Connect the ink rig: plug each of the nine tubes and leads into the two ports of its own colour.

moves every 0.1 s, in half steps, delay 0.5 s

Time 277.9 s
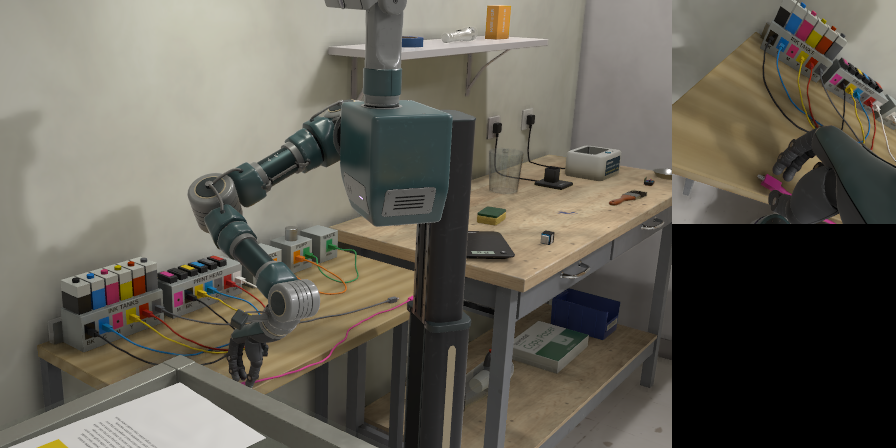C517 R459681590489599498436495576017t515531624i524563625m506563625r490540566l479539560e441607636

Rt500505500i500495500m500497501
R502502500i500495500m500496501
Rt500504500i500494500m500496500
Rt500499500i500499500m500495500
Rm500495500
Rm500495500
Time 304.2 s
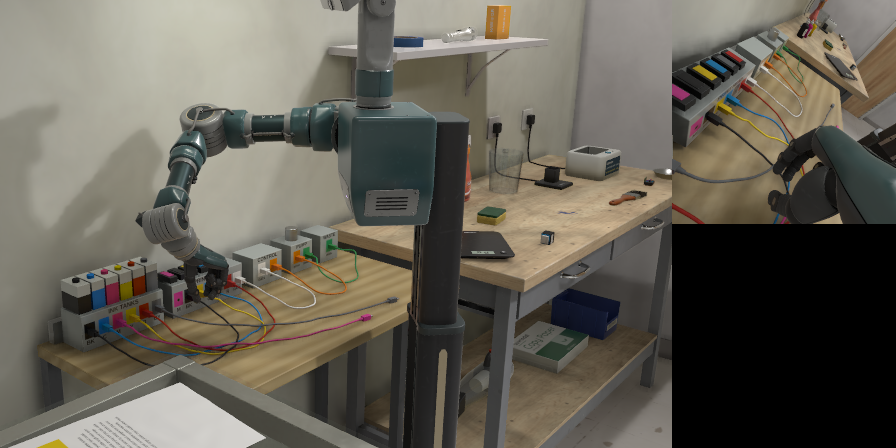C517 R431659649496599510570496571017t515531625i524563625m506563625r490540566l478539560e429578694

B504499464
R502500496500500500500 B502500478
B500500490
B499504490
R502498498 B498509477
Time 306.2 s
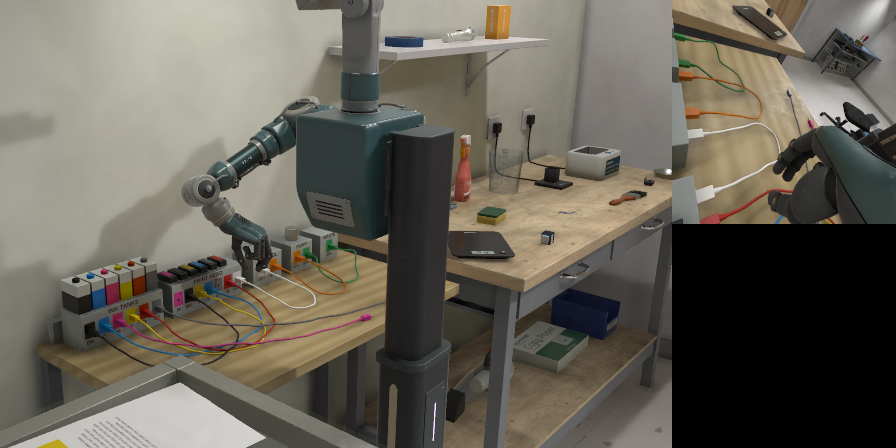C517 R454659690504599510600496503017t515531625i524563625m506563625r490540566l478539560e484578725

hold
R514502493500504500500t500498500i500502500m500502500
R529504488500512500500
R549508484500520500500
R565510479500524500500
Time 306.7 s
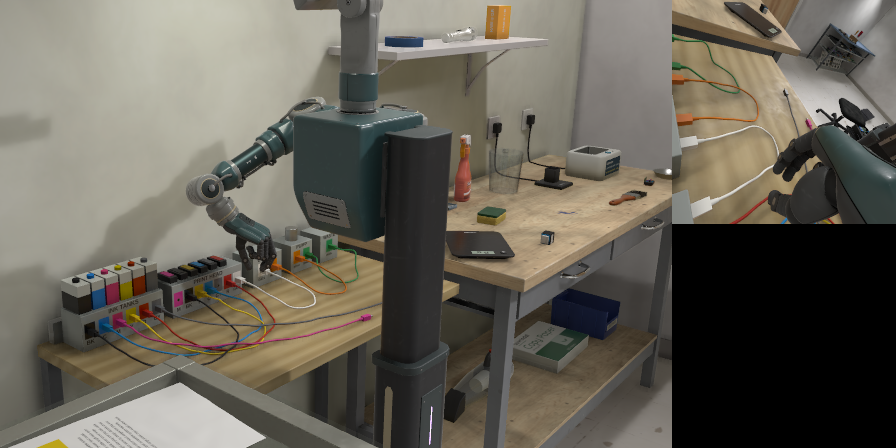C517 R455659691504599510600496502017t515531625i524563625m506563625r490540566l478539560e486578724

R584514472500532500500
R600518466500538498500
R608520466500542498500
R608520466500542498500
R608518466500542500500
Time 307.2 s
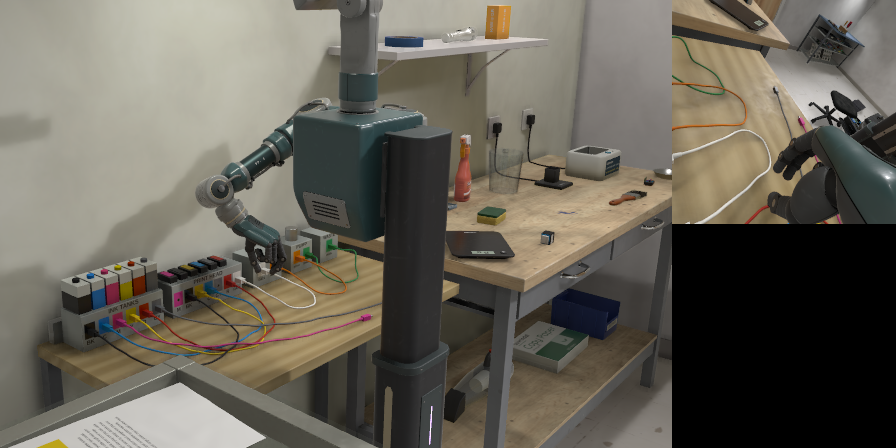C517 R467661687505599509599496486021t515529625i524565625m507565625r490540566l478539560e492580728

R608518466500542500500e596508523
R606518466500542498500e598506517
R600520468500540498500e605512510
R584526474500534498500
R563530479500526500500
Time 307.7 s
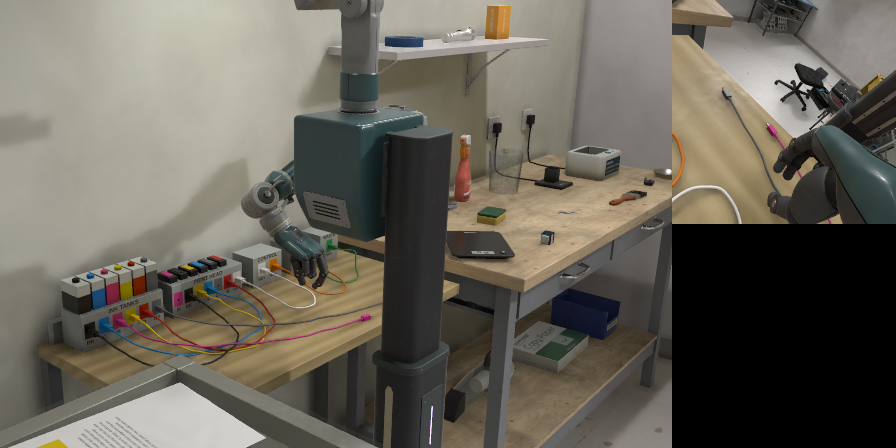C517 R496666678509599507586496450021t515529625i524565625m506565625r490540566l478539560e514585737

R533530487500518500500
R510526495500510500500e528518496
R500516498
hold
R500500498500500500500
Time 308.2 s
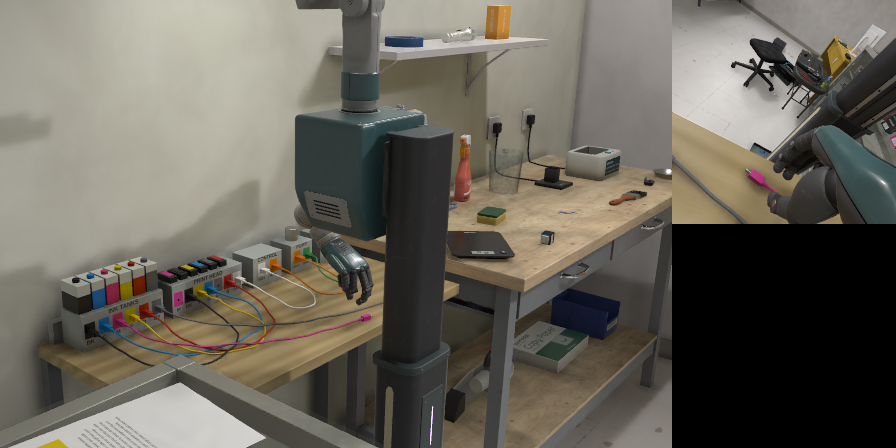C517 R517672672511599505568496427021t515529625i524565625m507565625r490540566l478539560e538588739

hold
Rt500502500i500498500m500498500
R504508502500504500500t500505499i500499500m500498499r500500499
R508518505500506500500t500501500m500499500r500500499
R506522504500504500500i500499500r500501500
R502520500500502500500r500500501
R498518498
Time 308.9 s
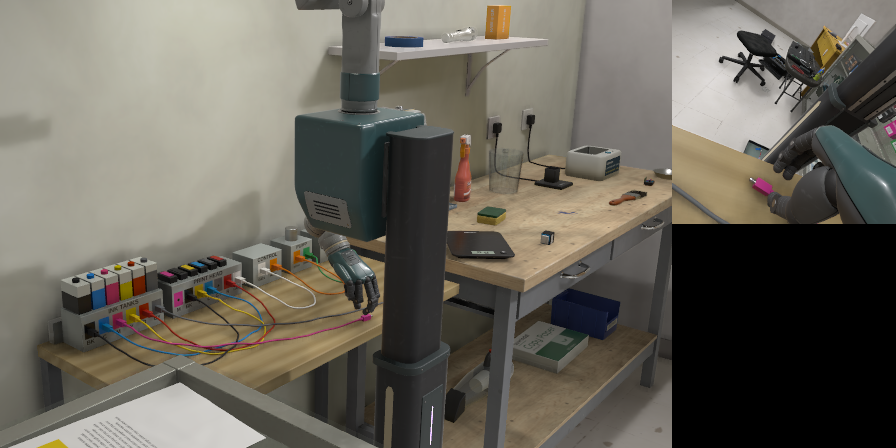C517 R519676672511599504565496424021t515529625i524565625m507565625r490540566l478539560e541591739

R500514496
R500508496
hold
hold
Rt500505500i500496500m500495500
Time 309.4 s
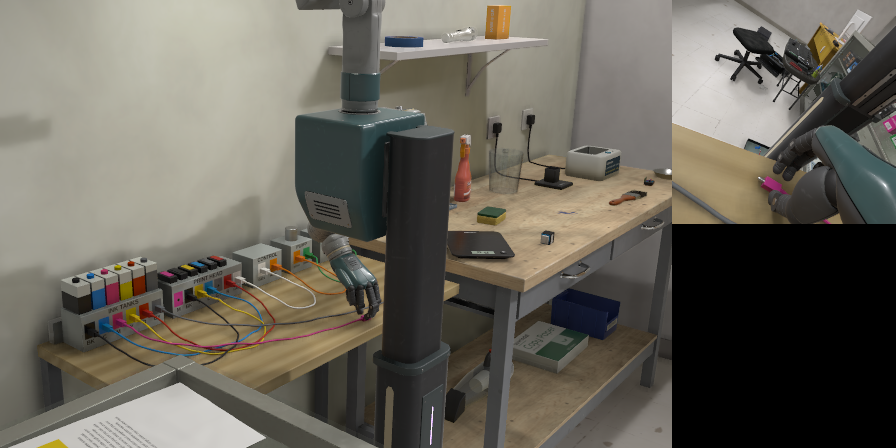C517 R520680673512599503562495422017t515531624i524563625m507563625r490540566l478539560e542593738

hold
Rt500506500i500496500m500495500
Rt500507499i500496500m500495500
Rt500508499i500496500m500495500
Rt500503499i500495500m500499500
Rt500509497i499498499m499497498r500500499
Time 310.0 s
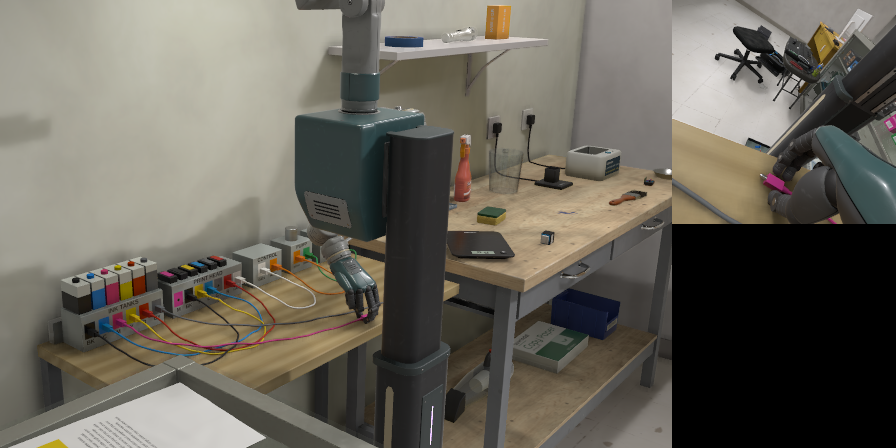C517 R519682673511599503562495422014t515531625i524561625m507561626r490540567l478539560e542593738

Rt502521493i498493497m499492496r500500497l501501498
Rt503531487i497488494m499487493
Rt504531486i497487494m499486493r500500497l501500497
R502496498i497486494r500500497l501500497
R502486498t503529487i498485494r500500497
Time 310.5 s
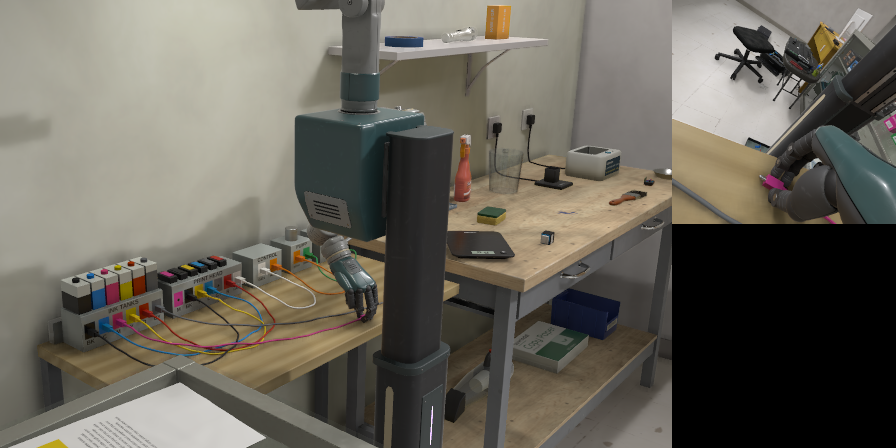C517 R519681673511599503562495422008t515533625i524556626m507556626r490540567l478539560e542593738

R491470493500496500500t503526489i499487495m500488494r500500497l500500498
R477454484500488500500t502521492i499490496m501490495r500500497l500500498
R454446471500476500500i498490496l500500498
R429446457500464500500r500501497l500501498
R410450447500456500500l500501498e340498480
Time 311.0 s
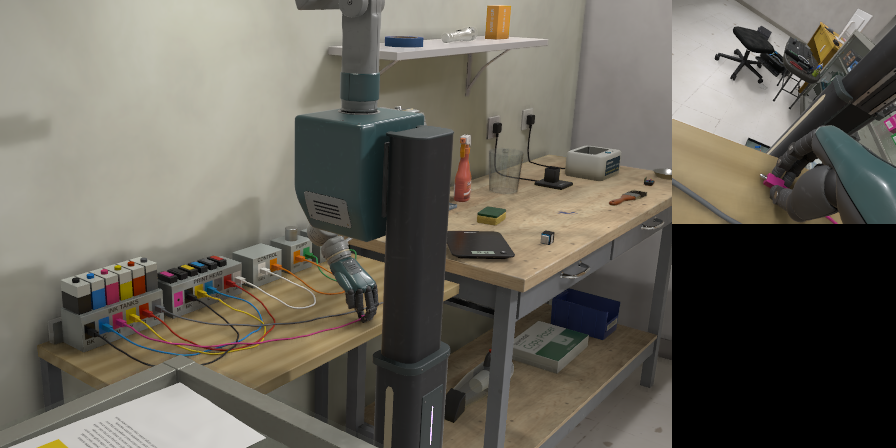C517 R520681673511599503562495422004t515537624i522557625m505555625r490540562l479539556e543592738

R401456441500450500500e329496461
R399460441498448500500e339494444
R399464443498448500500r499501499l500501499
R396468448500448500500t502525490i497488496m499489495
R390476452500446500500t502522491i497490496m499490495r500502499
